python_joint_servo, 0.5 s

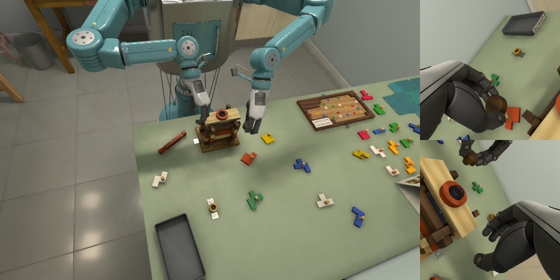R joints 91 32 -88 120 44 -88 67, 498 -92 173, 9 -19 -98, 96 29 3, 32, tips 15 24 124, 24 70 125, 7 71 125. L joints 113 26 -112 96 65 -54 69, 585 79 181, 0 0 -100, -97 24 0, 27, tips 15 -25 124, 24 -67 125, 7 -67 125. Torso joints 274. Base. Camera 942 -229 761, -48 23 -85, 28 95 10
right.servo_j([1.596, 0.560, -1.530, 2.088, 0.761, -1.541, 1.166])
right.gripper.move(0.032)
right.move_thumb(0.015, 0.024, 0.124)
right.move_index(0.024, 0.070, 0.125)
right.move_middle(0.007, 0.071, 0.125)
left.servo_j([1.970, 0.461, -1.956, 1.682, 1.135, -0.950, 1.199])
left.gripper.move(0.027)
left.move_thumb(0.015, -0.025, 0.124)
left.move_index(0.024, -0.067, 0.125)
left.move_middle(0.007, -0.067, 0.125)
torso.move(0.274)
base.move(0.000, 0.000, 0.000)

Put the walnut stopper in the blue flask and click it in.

right.servo_j([1.478, 0.758, -1.728, 2.122, 0.485, -1.310, 0.978])
right.gripper.move(0.025)
right.move_index(0.025, 0.069, 0.125)
right.move_middle(0.007, 0.068, 0.125)
left.servo_j([2.073, 0.366, -1.903, 1.845, 1.176, -1.101, 1.396])
left.gripper.move(0.012)
left.move_thumb(0.017, -0.040, 0.121)
left.move_index(0.023, -0.060, 0.123)
left.move_middle(0.006, -0.061, 0.122)
